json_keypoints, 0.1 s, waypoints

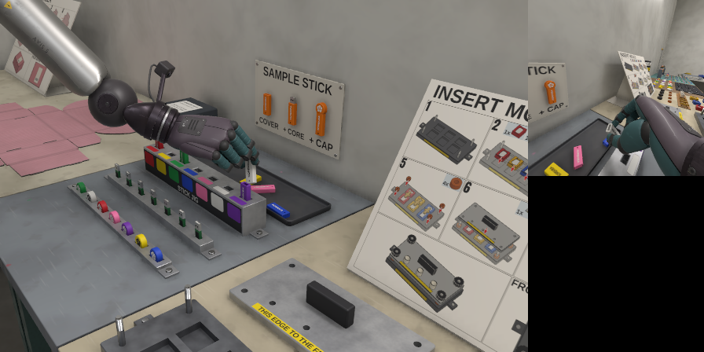R 637 -88 99, 65 -12 -75, 26 -89 37, 5, tips 15 33 125, 16 61 126, 6 44 68, -10 41 60, -22 40 55. Base. Camera 145 -735 447, 58 70 -42, 78 -63 1
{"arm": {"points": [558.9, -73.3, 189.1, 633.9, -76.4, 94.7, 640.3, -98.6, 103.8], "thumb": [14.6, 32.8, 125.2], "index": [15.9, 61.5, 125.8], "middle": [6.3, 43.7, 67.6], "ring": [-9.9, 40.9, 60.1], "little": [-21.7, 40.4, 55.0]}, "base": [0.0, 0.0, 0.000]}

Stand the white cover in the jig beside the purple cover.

{"arm": {"points": [522.3, -81.3, 186.6, 613.0, -74.9, 107.6, 615.7, -94.3, 111.7], "thumb": [15.6, 40.2, 123.5], "index": [15.9, 55.5, 124.8], "middle": [6.2, 43.6, 68.1], "ring": [-10.1, 40.1, 61.2], "little": [-21.4, 40.3, 55.2]}, "base": [0.3, 0.4, 0.000]}
